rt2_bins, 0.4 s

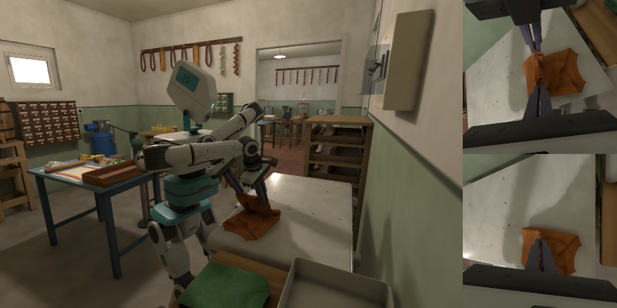R 483 14 985, 2 39 -92, 3 -92 -39, 5. L 358 12 988, 40 37 -84, 3 -92 -39, 4. Base. Camera 956 -703 1388, -65 72 -24, 74 67 -1

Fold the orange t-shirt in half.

0 127 155 128 128 128 143 241 127 148 128 128 130 142 243 128 128 113
